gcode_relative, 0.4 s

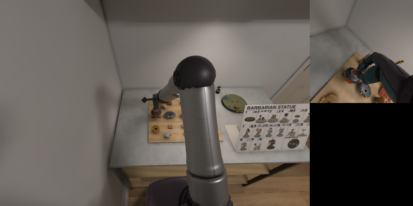R 613 125 126, 0 2 -100, 98 17 0, 0, tips 15 38 124, 24 53 125, 7 54 125, -10 40 61, -21 39 55. Base. Camera 21 152 828, 66 -2 -75, -3 -100 0

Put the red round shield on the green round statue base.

G91 G1 X0.0 Y0.5 Z17.9 A0.0 B0.0 C0.0 S0.4
M100 (ring) 0.2 0.3 -2.4
M100 (little) -0.6 0.1 -1.3
